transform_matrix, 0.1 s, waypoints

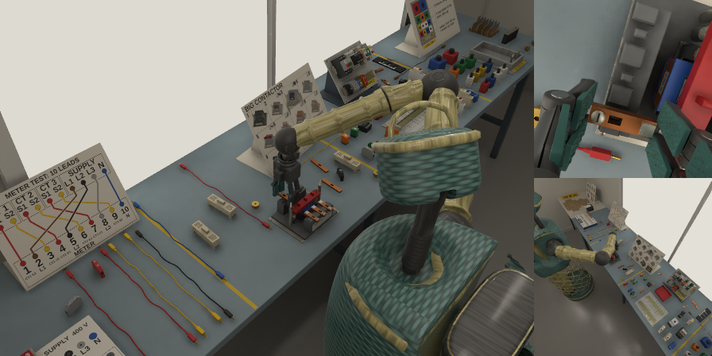R 642 -297 91, 0 0 -100, -100 1 0, 57. Base. Camera -178 663 1298, 51 -54 -67, -73 -69 0
matrix: -0.010 -1.000 -0.001 0.642 -1.000 0.010 0.001 -0.297 -0.001 0.001 -1.000 0.091; gripper: 0.057
base: 0.000 0.000 0.000

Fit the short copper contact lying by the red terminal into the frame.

matrix: -0.010 -1.000 0.000 0.641 -1.000 0.010 0.002 -0.297 -0.003 0.000 -1.000 0.084; gripper: 0.051
base: 0.000 0.000 -0.001
